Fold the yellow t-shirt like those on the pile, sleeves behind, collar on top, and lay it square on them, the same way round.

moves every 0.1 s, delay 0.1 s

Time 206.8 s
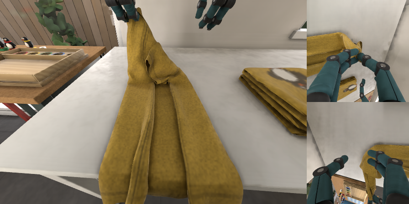C542 R531505341482596522507523403047t500467646i512531647m488532646e601451285 L486503323514590540509458590000t500507646i512494646m488494646e403456298 E503542

R499514521494497503500
R498512516495498503500
R498510511497499502500
R499505506499499501500
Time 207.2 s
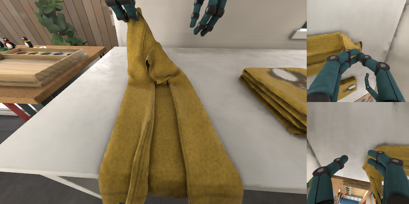C542 R530511349477596513510515402047t500467646i512532647m488532646e596455289 L486503323514590540509458590000t500507646i512494646m488494646e403456298 E503542

hold
hold
R500500500
hold
hold
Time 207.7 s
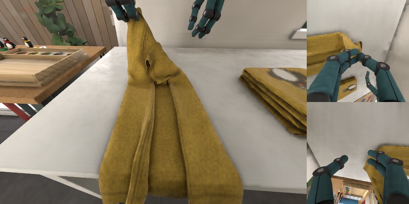C542 R530511350476596512510515402047t500467646i512532647m488532646e595456289 L486503323515590540509458590000t500507646i512494646m488494646e403456298 E503542

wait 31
R495500497498502500500t500505500i500496500m500495500
R490501495497504501500t500507498i500495499
R485503492495506501500t500503500i500497500m500498500e492497504
R481504490494507501500t500506498i500495499m500496499
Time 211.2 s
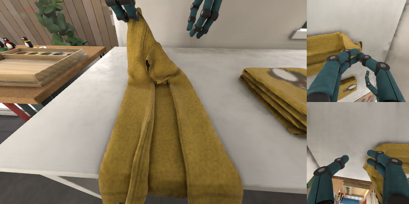C542 R527512349476597510506512401039t500472645i512528646m488528646e593455290 L486503323514590540509458590000t500507646i512494646m488494646e403456298 E503542

R479506489493508501500t500513497i500490498m500490498
R480508489492509501500t500503500i500498500m500498500
R481509489492509502500t500496502i500502501m500502501
R482510489492509502500
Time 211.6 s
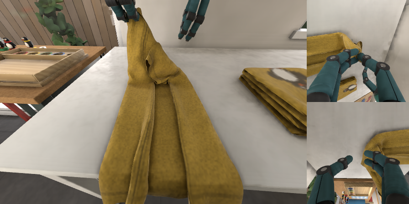C542 R518515344475597502494501400027t500479644i512523645m488523645e588457292 L486503323514590540509458590000t500507646i512494646m488494646e403456298 E503542

R482513489494509502500
R483515490495508501500
R485517490496507501500t500499500i500501500
R487517492497507501500
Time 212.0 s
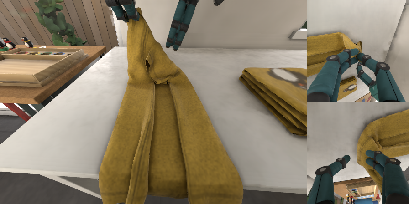C542 R511520339473596497481492402037t500473646i512526646m488527646e584460294 L486503323514590540509458590000t500507646i512494646m488494646e403456298 E503542

R490514494498506501500
R494511495498504500500
R497506497499502500500
hold
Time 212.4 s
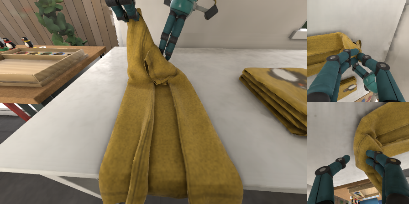C542 R507526337472596496474488404038t500472646i512527647m488527646e583463294 L486503323514590540509458590000t500507646i512494646m488494646e403456298 E503542

R500500500
hold
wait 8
R499503501
R498507501
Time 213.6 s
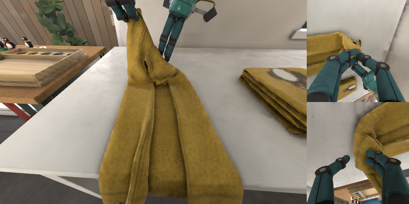C542 R507527337472596496474488404038t500472646i512527647m488527646e583463294 L486503323514590540509458590000t500507646i512494646m488494646e403456298 E503542

R496512501
R496514502
R496515502
R495515501
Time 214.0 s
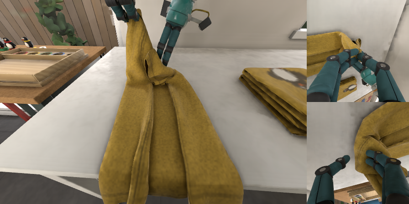C542 R505532337472596496474488404038t500472646i512527647m488527646e581466295 L486503323514590540509458590000t500507646i512494646m488494646e403456298 E503542

R495515501
R495515502
R496513501
R498509501
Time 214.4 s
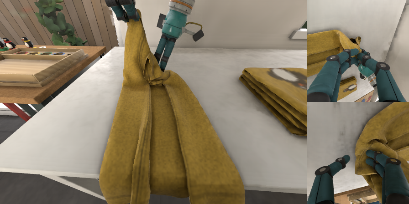C542 R503538338472596496474488404038t500472646i512527647m488527646e578470295 L486503323514590540509458590000t500507646i512494646m488494646e403456298 E503542

R499505500
hold
hold
R500501500
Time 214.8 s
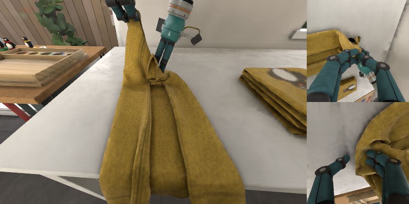C542 R503539338472596496474488404039t500472646i512528647m488527647e578471295 L486503323514590540509458590000t500507646i512494646m488494646e403456298 E503542

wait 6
Ri500499501m500501501
R500502500
hold
R500501500
Rt500504500i500495500m500496500
Rt500505500i500494500m500494500
Rt500505500i500494500m500494500
Rt500505500i500493500m500494500
Rt500505500i500494500m500494500
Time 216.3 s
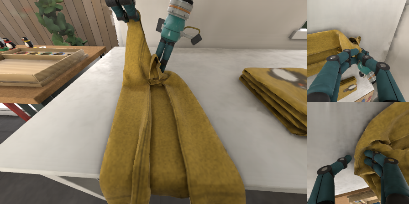C542 R503539338472596496474488404028t500477646i512522647m488521647e577471295 L486503323514590540509458590000t500507646i512494646m488494646e403456298 E503542

Rt500505500i500493500m500494500
Rt500505500i500493500m500494500
R500501500t500505500i500493500m500494500
Rt500505500i500493499m500494499
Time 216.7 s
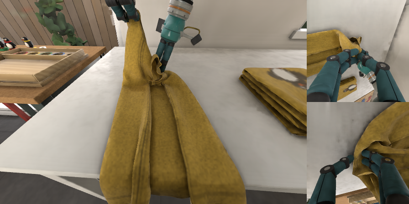C542 R503539338472596496474488404015t500483646i512515647m488515647e577471295 L486503323514590540509458590000t500507646i512494646m488494646e403456298 E503542

Rt500505500i500493499m500494499
Rt500505500i500493500m500494500
Rt500505500i500494500m500495500
R500502500t500505500i500494500m500495500
